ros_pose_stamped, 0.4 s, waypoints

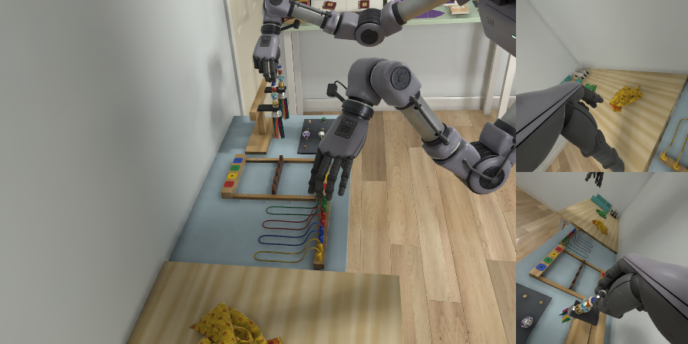R 617 -395 275, 0 0 -100, 40 92 0, 7, tips 15 35 125, 21 57 125, 5 57 125, -11 40 66, -27 38 59. L 560 266 330, 9 0 -100, -67 -74 -7, 96, tips 15 12 123, 26 -105 124, 5 -106 125, -16 -106 122, -40 -102 103. Base. Camera 711 1066 934, 0 -82 -58, -99 8 -11
right_pose: {position: {x: 0.6173, y: -0.3952, z: 0.2750}, orientation: {x: 0.204, y: 0.979, z: 0.000, w: 0.003}}
right_gripper: {position: 0.0070}
right_thumb: {thumb_x: 0.0149, thumb_y: 0.0350, thumb_z: 0.1249}
right_index: {index_x: 0.0213, index_y: 0.0572, index_z: 0.1254}
right_middle: {middle_x: 0.0050, middle_y: 0.0568, middle_z: 0.1253}
right_ring: {ring_x: -0.0113, ring_y: 0.0403, ring_z: 0.0660}
right_little: {little_x: -0.0270, little_y: 0.0376, little_z: 0.0590}
left_pose: {position: {x: 0.5598, y: 0.2663, z: 0.3297}, orientation: {x: -0.931, y: 0.363, z: -0.043, w: 0.018}}
left_gripper: {position: 0.0960}
left_thumb: {thumb_x: 0.0150, thumb_y: 0.0120, thumb_z: 0.1231}
left_index: {index_x: 0.0259, index_y: -0.1054, index_z: 0.1244}
left_middle: {middle_x: 0.0050, middle_y: -0.1062, middle_z: 0.1253}
left_ring: {ring_x: -0.0161, ring_y: -0.1064, ring_z: 0.1217}
left_little: {little_x: -0.0397, little_y: -0.1020, little_z: 0.1032}
base: {forward: 0.0000, left: 0.0000, turn_left: 0.000}

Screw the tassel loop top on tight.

right_pose: {position: {x: 0.6173, y: -0.3953, z: 0.2747}, orientation: {x: 0.204, y: 0.979, z: 0.000, w: 0.002}}
right_gripper: {position: 0.0000}
right_thumb: {thumb_x: 0.0160, thumb_y: 0.0507, thumb_z: 0.1195}
right_index: {index_x: 0.0208, index_y: 0.0511, index_z: 0.1235}
right_middle: {middle_x: 0.0050, middle_y: 0.0517, middle_z: 0.1224}
right_ring: {ring_x: -0.0114, ring_y: 0.0404, ring_z: 0.0612}
right_little: {little_x: -0.0270, little_y: 0.0376, little_z: 0.0556}
left_pose: {position: {x: 0.5597, y: 0.2663, z: 0.3297}, orientation: {x: -0.930, y: 0.363, z: -0.043, w: 0.018}}
base: {forward: 0.0000, left: -0.0001, turn_left: 0.000}
